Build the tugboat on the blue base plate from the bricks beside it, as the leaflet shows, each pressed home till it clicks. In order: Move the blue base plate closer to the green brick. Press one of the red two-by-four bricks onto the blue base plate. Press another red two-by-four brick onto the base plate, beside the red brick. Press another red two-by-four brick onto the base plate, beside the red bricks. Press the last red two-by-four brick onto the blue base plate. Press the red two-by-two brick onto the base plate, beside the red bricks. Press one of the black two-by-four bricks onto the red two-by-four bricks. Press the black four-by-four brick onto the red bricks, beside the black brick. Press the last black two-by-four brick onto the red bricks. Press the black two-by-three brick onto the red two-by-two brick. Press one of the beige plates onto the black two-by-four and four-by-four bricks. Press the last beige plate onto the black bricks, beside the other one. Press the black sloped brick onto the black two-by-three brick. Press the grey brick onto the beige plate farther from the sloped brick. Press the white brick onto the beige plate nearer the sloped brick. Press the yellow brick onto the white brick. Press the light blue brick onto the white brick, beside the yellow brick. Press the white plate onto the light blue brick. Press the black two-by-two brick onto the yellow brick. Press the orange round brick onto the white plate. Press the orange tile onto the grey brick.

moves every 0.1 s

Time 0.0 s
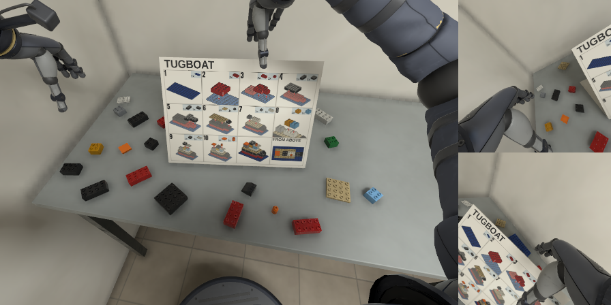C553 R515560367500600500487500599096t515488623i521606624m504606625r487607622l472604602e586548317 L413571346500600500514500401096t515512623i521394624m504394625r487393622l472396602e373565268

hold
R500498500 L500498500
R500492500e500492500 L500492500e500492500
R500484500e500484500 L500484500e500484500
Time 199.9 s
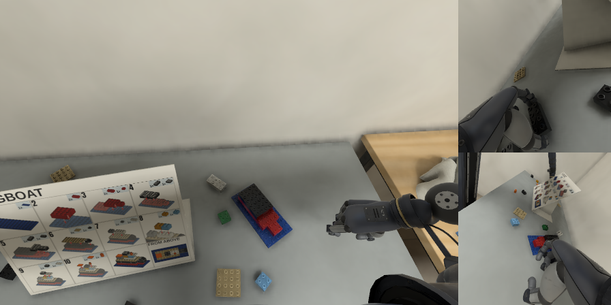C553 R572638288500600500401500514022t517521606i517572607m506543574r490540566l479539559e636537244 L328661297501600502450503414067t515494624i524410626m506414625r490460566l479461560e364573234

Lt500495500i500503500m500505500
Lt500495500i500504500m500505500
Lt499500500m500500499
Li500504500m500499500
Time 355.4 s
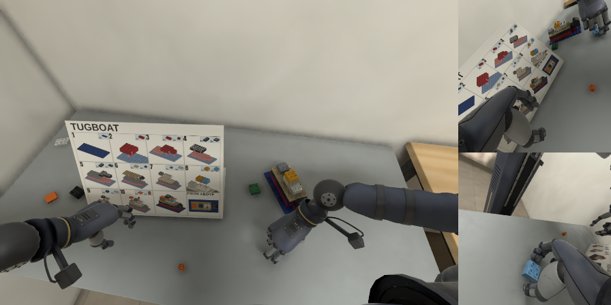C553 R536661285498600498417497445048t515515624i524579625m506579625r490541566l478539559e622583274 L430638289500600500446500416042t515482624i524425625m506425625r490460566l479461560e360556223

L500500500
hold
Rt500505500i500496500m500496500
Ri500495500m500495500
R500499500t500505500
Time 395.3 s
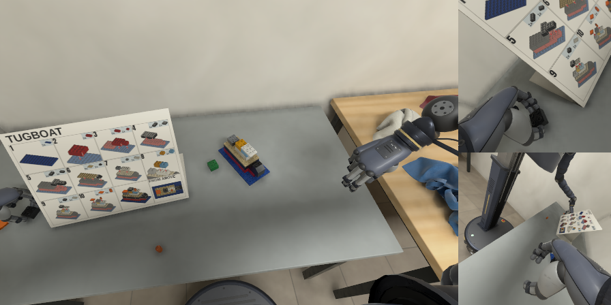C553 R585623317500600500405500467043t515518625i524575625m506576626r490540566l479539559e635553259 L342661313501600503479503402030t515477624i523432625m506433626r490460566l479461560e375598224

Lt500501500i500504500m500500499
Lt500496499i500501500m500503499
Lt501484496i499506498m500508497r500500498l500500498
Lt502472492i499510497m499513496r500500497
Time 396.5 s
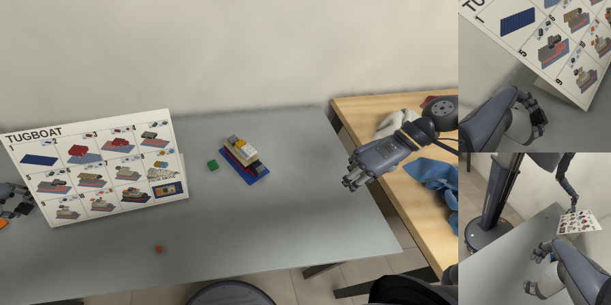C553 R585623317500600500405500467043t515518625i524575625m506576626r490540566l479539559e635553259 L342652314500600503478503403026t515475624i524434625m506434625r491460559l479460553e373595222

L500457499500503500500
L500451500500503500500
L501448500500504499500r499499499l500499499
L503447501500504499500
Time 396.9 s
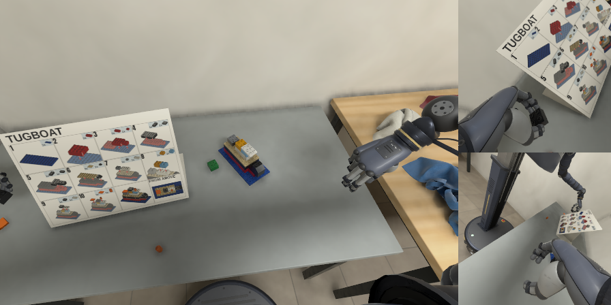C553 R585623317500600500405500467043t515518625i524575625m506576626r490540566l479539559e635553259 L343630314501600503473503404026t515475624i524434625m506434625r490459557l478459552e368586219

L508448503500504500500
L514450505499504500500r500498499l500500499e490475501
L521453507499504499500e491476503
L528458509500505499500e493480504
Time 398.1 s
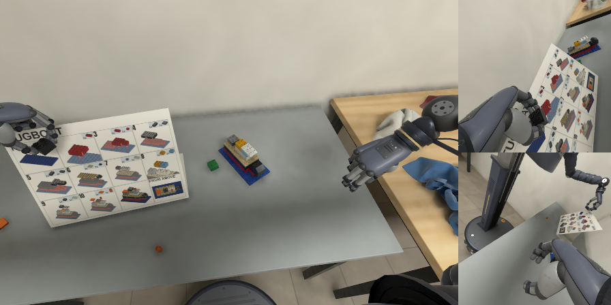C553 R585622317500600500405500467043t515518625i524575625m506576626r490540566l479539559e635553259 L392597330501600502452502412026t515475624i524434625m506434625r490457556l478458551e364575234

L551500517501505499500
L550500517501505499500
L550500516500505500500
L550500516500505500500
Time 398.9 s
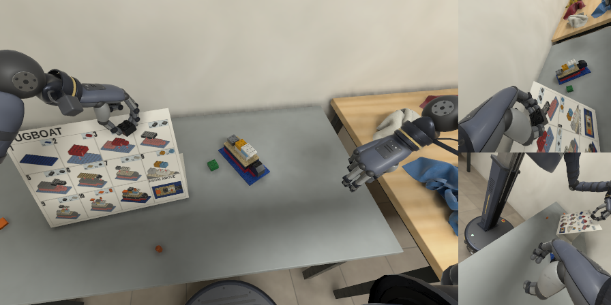C553 R585623317500600500405500467043t515518625i524575625m506576626r490540566l479539559e635553259 L437597344502600502439503421026t515475624i524434625m506434625r490457556l478458551e380587266

L550500516500505500500
L550500516500505500500
L550500516501505500500
L550500516501505499500
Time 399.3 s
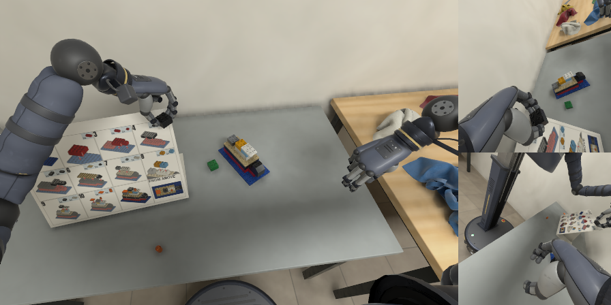C553 R585623317500600500405500467043t515518625i524575625m506576626r490540566l479539559e635553259 L459597352502600502433503426026t515475624i524434625m506434625r490457556l478458551e394589281

L550500516500505499500
L550500516500505500500
L550502516501505500500
L550506516501504500500
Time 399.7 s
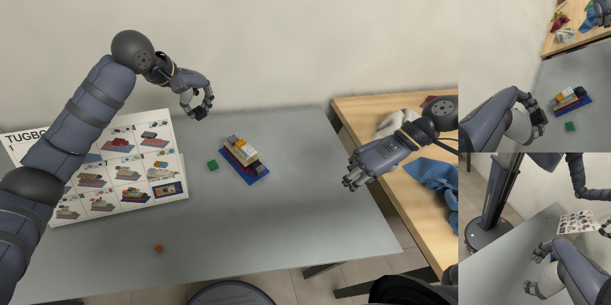C553 R585623317500600500405500467043t515518625i524575625m506576626r490540566l479539559e635553259 L481598359502600501427503431026t515475624i524434625m506434625r490457556l478458551e410587292

L548512516501504499500
L545519515501504499500
L540527513501504500500
L535535511500504500500
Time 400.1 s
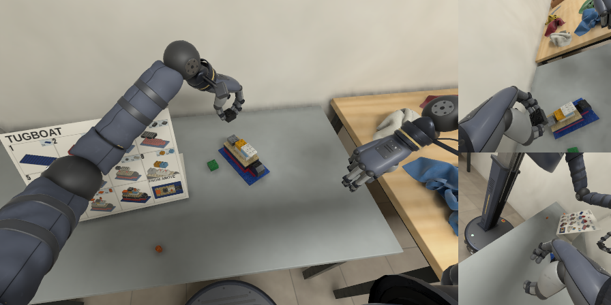C553 R585623317500600500405500467043t515518625i524575625m506576626r490540566l479539559e635553259 L501607365502600501423502436026t515475624i524434625m506434625r490457556l478458551e426587298

L527540509500504499500
L519542507501503499500
L511541504501502499500
L505537502501502499500
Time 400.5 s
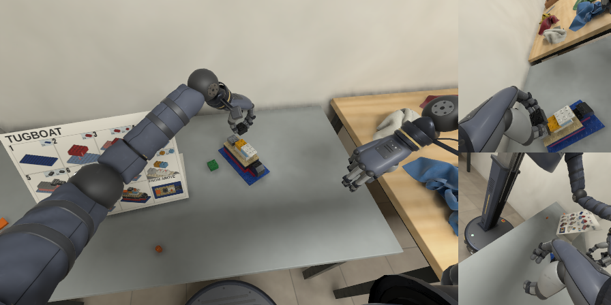C553 R585623317500600500405500467043t515518625i524575625m506576626r490540566l479539559e635553259 L509625368503600501420503440026t515475624i524434625m506434625r490457556l478458551e435592297

L502531500500502500500
L500525500500502500500
L500518500
L500513500
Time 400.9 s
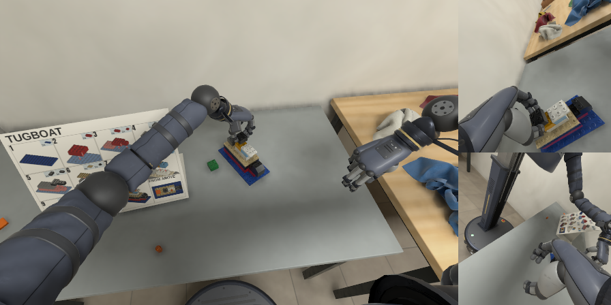C553 R585623317500600500405500467043t515518625i524575625m506576626r490540566l479539559e635553259 L509635368503600501419503442026t515475624i524434625m506434625r490457556l478458551e437596295

L500507500
hold
hold
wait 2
L500501499
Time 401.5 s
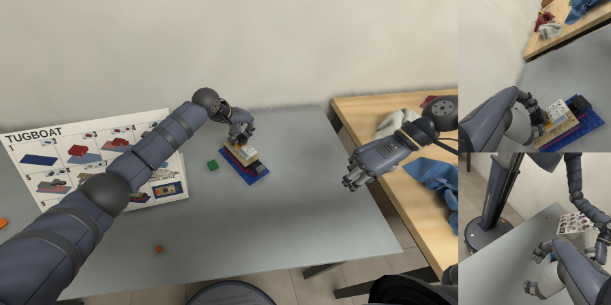C553 R585623317500600500405500467043t515518625i524575625m506576626r490540566l479539559e635553259 L509636368503600501419503442026t515475624i524434625m506434625r490457556l478458551e437596294

L501502498501500500500
L501503499
L500503499
L501502498
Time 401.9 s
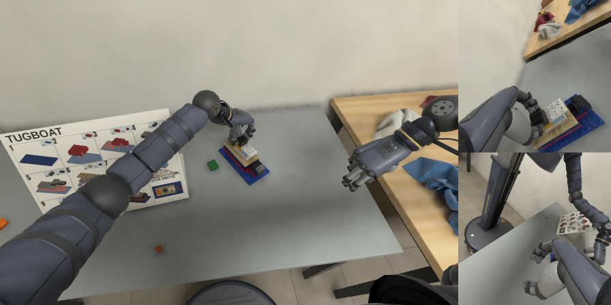C553 R585623317500600500405500467043t515518625i524575625m506576626r490540566l479539559e635553259 L510637368503600502419504442026t515475624i524434625m506434625r490457556l478458551e437597294

L501501498
L499501498t504471490i498515495
hold
L499501500
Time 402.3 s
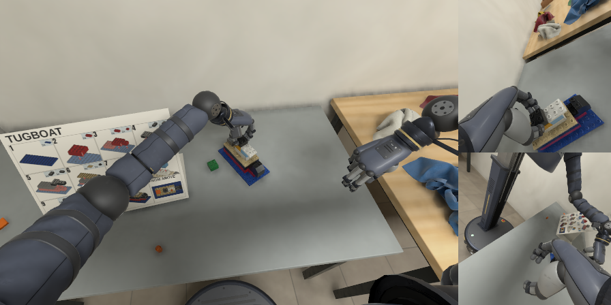C553 R585623317500600500405500467043t515518625i524575625m506576626r490540566l479539559e635553259 L510638367503600502419504442026t515475624i524434625m506434625r490457556l478458551e437598293

L501501501
L502501501
L502501501
hold
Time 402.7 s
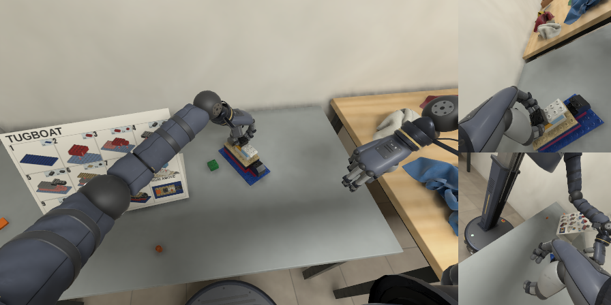C553 R585623317500600500405500467043t515518625i524575625m506576626r490540566l479539559e635553259 L510638368503600502419504442026t516475624i524434625m506435625r490457556l478458551e438597294

L499502500
L499505499
L499509499
L499512499
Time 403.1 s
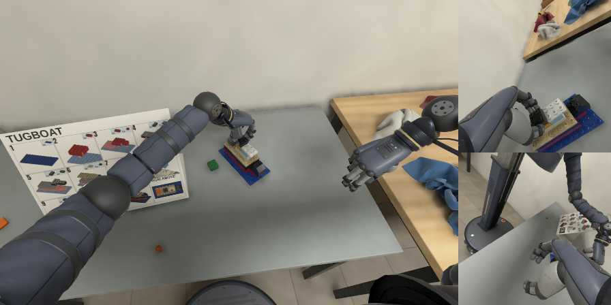C553 R585623317500600500405500467043t515518625i524575625m506576626r490540566l479539559e635553259 L510639368504600503419504442026t516475624i523434625m506435625r490457556l478458551e437598294

L499514500
L499513500m499514495
Lt502471490i498513496m499514494
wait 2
L498506500t501485496i500507498m500507498
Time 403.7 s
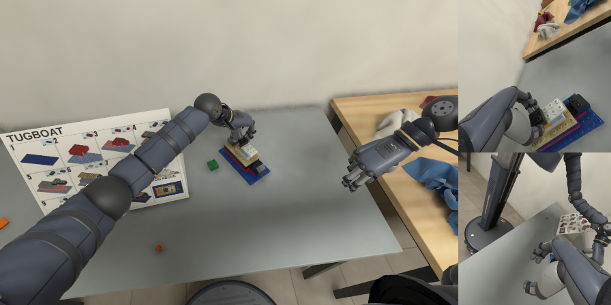C553 R585623317500600500405500467043t515518625i524575625m506576626r490540566l479539559e635554260 L511639368504600503419505442026t515475624i523435625m506435624r490457556l478458551e438598294

L498500500t501500500i501500500m500500501
L499499500t500502500i500499500m500499500
Lt500503500i500498500m500498500
Lt500503500i500496500m500497500
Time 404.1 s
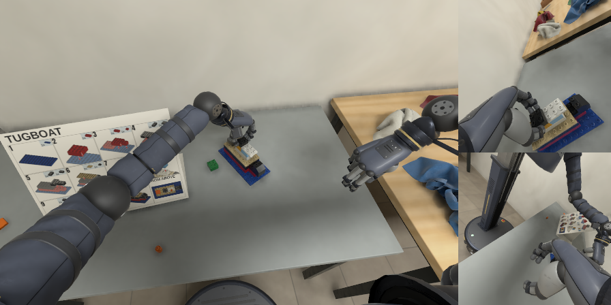C553 R584623317500600500405500467043t515518625i524575625m506576626r490540566l479539559e634553259 L510638367503600502419504442030t515478624i523432625m506433625r490457556l478458551e437598293

L499499500t500506500i500492500m500492500r500501502l500501501
L499495500t500504500m500492500r500504504l501503503
L499489500r500501505l501502505
L498485497r500501503
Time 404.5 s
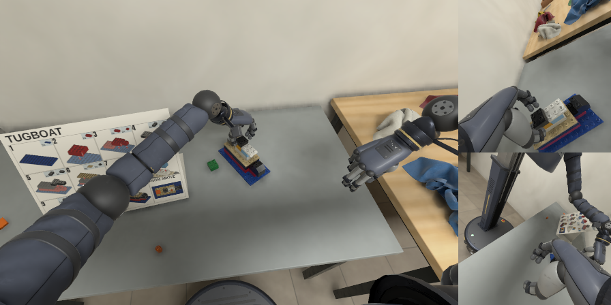C553 R585623317500600500405500467043t515518625i524575625m506576626r490540566l479539559e635553259 L510636367503600502419504442043t515482624i523425625m506425625r490459559l479461554e437597294

L496483494r500499505
L494486492500499501500l500499503
L493490491
L496495494r500500502l500500503
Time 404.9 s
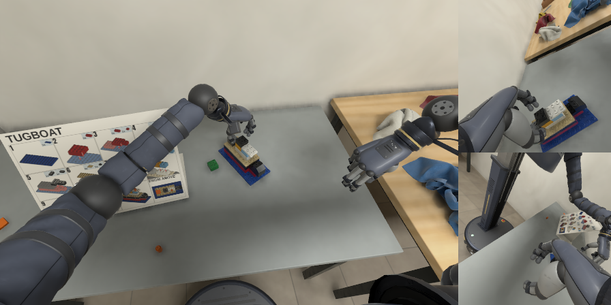C553 R585623317500600500405500467043t515518625i524575625m506576626r490540566l479539559e635553259 L508630364502600502419503441043t515483624i523424625m506424625r490459564l478460557e433597293

hold
L500500500r500501501
Lr500501501
hold
Lt500503501i500495501m500505498
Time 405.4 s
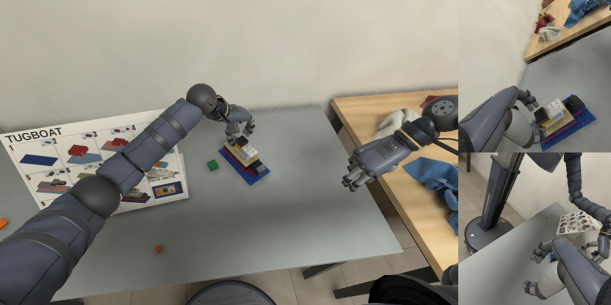C553 R585623317500600500405500467043t515518625i524575625m506576626r490540566l479539559e635553259 L507630364502600502419503441044t515483624i523424625m506424625r490460566l478461559e432597293

Lt499512502i497486502m499520487
Lt500520501i496478501m499528471
Lt500524499i494480499m500526456
Lt500519497i494484496m501514467
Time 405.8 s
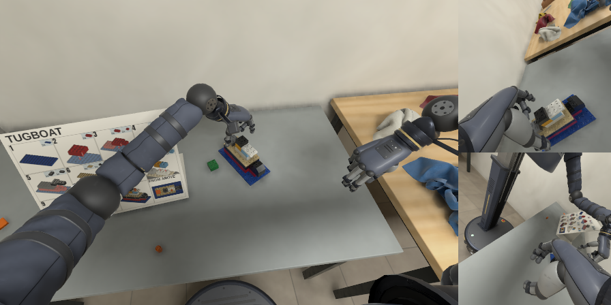C553 R585623317500600500405500467043t515518625i524575625m506576626r490540566l479539559e635553259 L507630364502600502419503441062t515505625i518401626m505455588r490460566l478461559e432597293

hold
Lm501501494
Lm500500495
Li500499500
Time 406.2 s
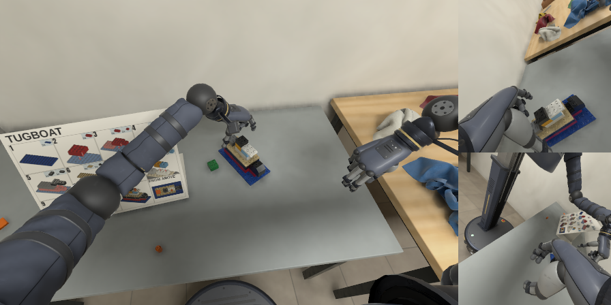C553 R585623317500600500405500467043t515518625i524575625m506576626r490540566l479539559e635553259 L507630364502600502419503441072t515512623i515395623m506457576r490460566l478461559e432597293

Lt501499501i500504502
L495502493t501490501i500517500
L489504485t500488501i500518498
L482506477t500486501i500513496
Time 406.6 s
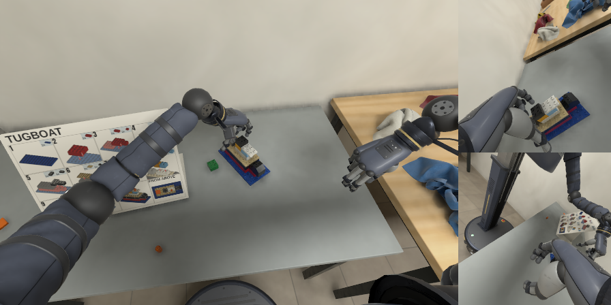C553 R584623317500600500405500467043t515518625i524575625m506576626r490540566l479539559e634553259 L504631359502600502419503441054t515504624i515412623m506457575r490460566l478461559e429599291

L477508471i500511485
L473510466499499500500i501511485e466513477
L471510463t500499497i501510488
L471511461499499500500t500495494i501509496
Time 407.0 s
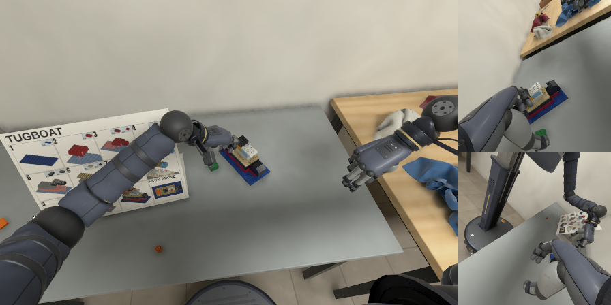C553 R585623317500600500405500467043t515518625i524575625m506576626r490540566l479539559e635553259 L492635344502600502420503440040t515496624i516425608m506457575r490460566l478461559e415605281

L471511460499499501500t501490486i501506500
L470511460499499501500t501489484i501505500
L470511461t500491487i500504500
L470511461499499500500t500491494i500503500
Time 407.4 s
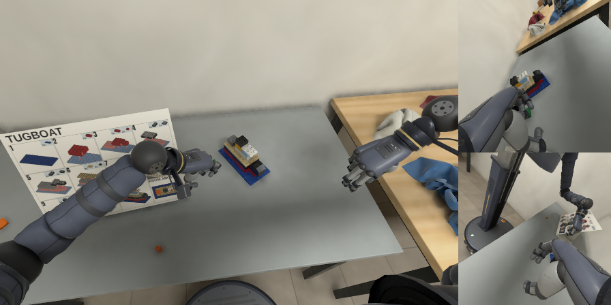C553 R585623317500600500405500467043t515518625i524575625m506576626r490540566l479539559e635553259 L479640326502600502421502439024t516483608i517431608m506457575r490460566l478461559e399609265

L470511461t501491498
L470511461499499501500t500498499i500503499m500499499
L470511461499499501500t500503500i500500499m500499500
L471511461499499501500t500498500
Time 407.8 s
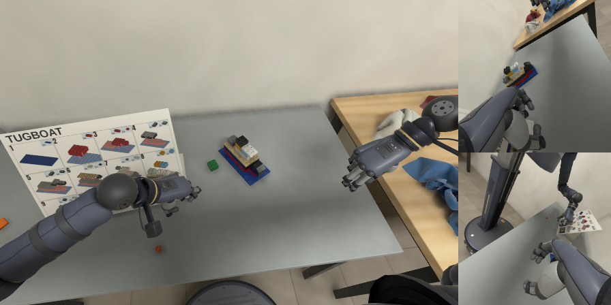C553 R585623317500600500405500467043t515518625i524575625m506576626r490540566l479539559e635553259 L465645309501600501422501437020t516479607i517433607m506456574r490460566l478461559e385606247

L471511461i500499500
L472512463499499500500
L474513466t500498499i500504500
L478515471500499501500t500501500i500500501
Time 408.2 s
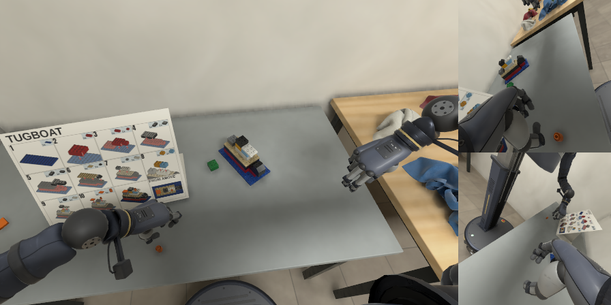C553 R585623317500600500405500467043t515518625i524575625m506576626r490540566l479539559e635553259 L454650293501600501423501436015t517475606i517434607m506456574r490460566l478461559e373595230

L482518477t500499500
L488519484
L492520491499500500500
L496518496
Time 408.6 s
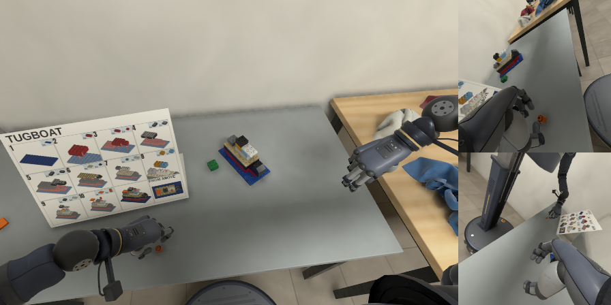C553 R585623317500600500405500467043t515518625i524575625m506576626r490540566l479539559e635553259 L449659287500600500423500436015t517474607i517432608m506456574r490460566l478461559e370590223

L499513499
L500508499
hold
hold
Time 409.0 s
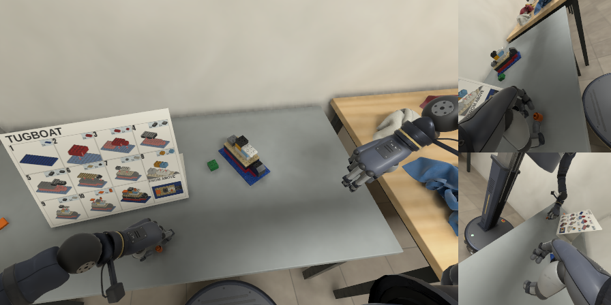C553 R585623317500600500405500467043t515518625i524575625m506576626r490540566l479539559e635553259 L449662286500600500423500436015t517474606i517432608m506456574r490460566l478461559e371591222

L501502500500499500500
L502505501
L501506501
L500506500
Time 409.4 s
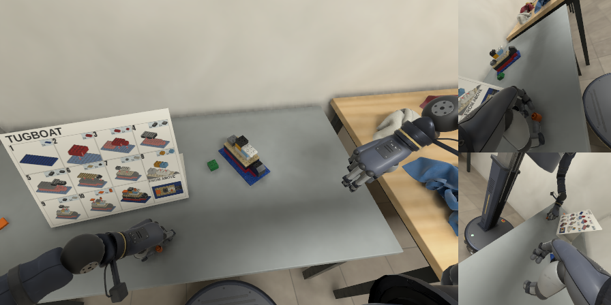C553 R585623317500600500405500467043t515518625i524575625m506576626r490540566l479539559e635553259 L449664287500600500424500435015t517474606i517432608m506456574r490460566l478461559e372593222

L500505499
L500504500i500500499
L500502500
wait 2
Lt501495500i500505500
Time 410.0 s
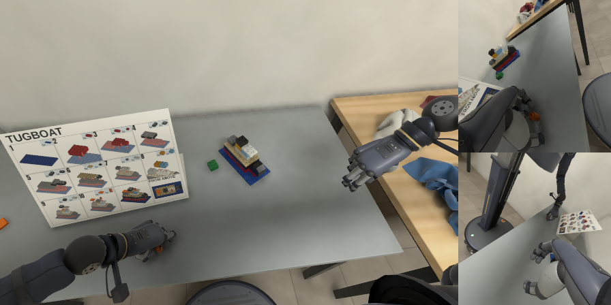C553 R585623317500600500405500467043t515518625i524575625m506576626r490540566l479539559e635553259 L449665286500600500424500435015t517474606i517432607m506456574r490460566l478461559e372594222

hold
hold
Li500505500
Lt500499500i501505500
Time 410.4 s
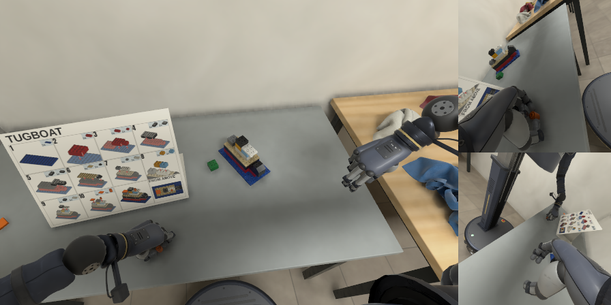C553 R585623317500600500405500467043t515518625i524575625m506576626r490540566l479539559e635553259 L449665286500600500424500435007t518469607i518437608m506456574r490460566l478461559e372593222

Lt500499500
Lt500497500i501505500
Lt500500499i500501499
Lt500498498i500503498m500500498r500500498l501500499
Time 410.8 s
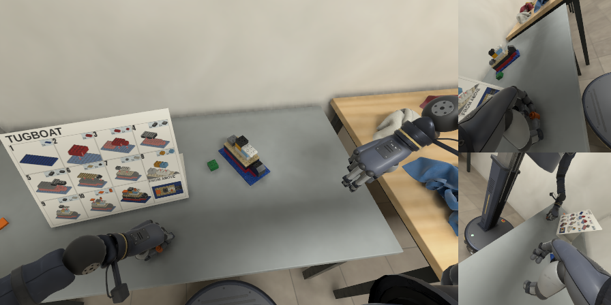C553 R585623317500600500405500467043t515518625i524575625m506576626r490540566l479539559e635553259 L449665286500600500424500435005t518468607i519441608m506456574r490460566l478461559e372593222

Lt501495497i501505497m500500497r500500497l501500497
Lm500500497
Lt501494498i501506498m500500497r500500497
Li501507497m500500497r500500497l500500498
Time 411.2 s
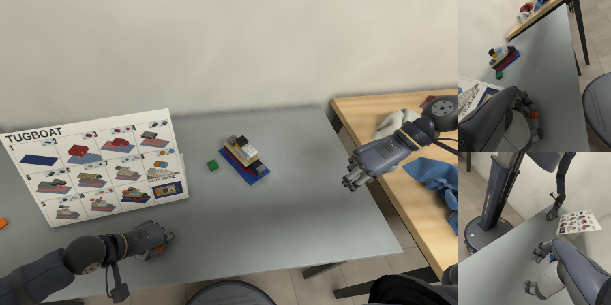C553 R585623317500600500405500467043t515518625i524575625m506576626r490540566l479539559e635553259 L449665286500600500424500435004t518467606i519441608m506456571r490460563l479461556e372593222

Lm500500497l501500498
Lm500500497r500500497l501499498
L500496500m500500497l500499498
L500489500
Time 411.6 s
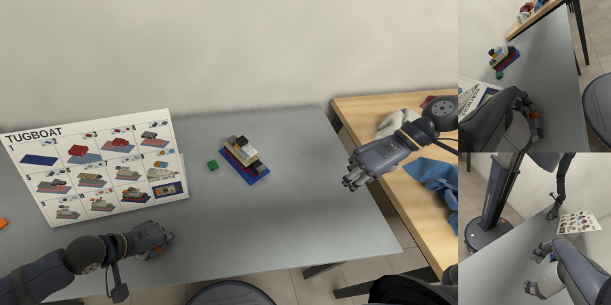C553 R585623317500600500405500467043t515518625i524575625m506576626r490540566l479539559e635553259 L449664286500600500424500435004t518467606i519441608m506456567r490460559l479460554e372593222

L502481503500499500500m500500497r500499497l500500498
L507476508500497500500
L514475515500494500500
L523477524500493500500m500499498r499499499l500499499
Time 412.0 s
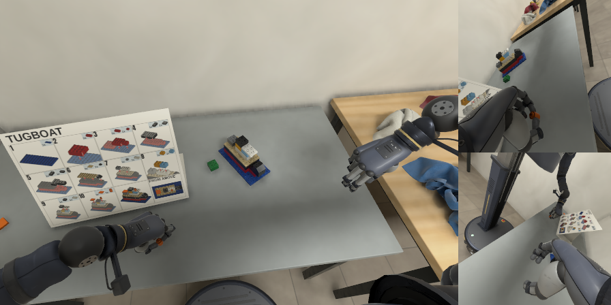C553 R585623317500600500405500467043t515518625i524575625m506576626r490540566l479539559e635553259 L452655290500600500427500432004t518467606i519441608m506456564r491459557l479460552e373595224

L528480532501492500500
L531484536501491500500
L532486536500490500500r500498499
L533487535501489500500
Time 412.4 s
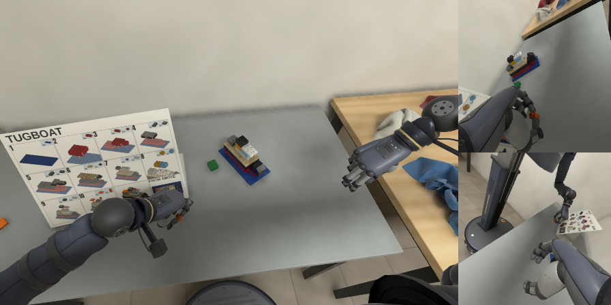C553 R585623317500600500405500467043t515518625i524575625m506576626r490540566l479539559e635553259 L466647305500600500437501422004t518467606i519441608m506455563r490458556l478459551e387610238

L533488536501489500500
L533488536501489500500
L532487536501489500500
L532487535501489500500
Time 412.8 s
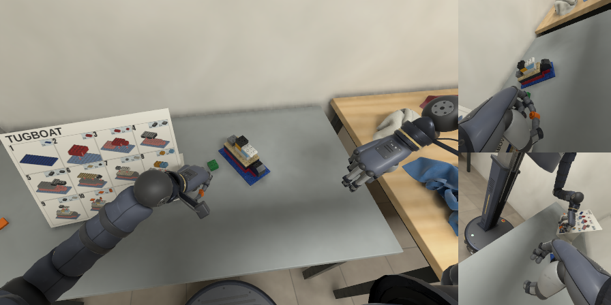C553 R585623317500600500405500467043t515518625i524575625m506576626r490540566l479539559e635553259 L480642321500600501451501413004t518467606i519441608m506455563r490457556l478459551e407619254

L532488535501489500500
L533488535501489500500
L533487536501489500500
L532487536502489500500
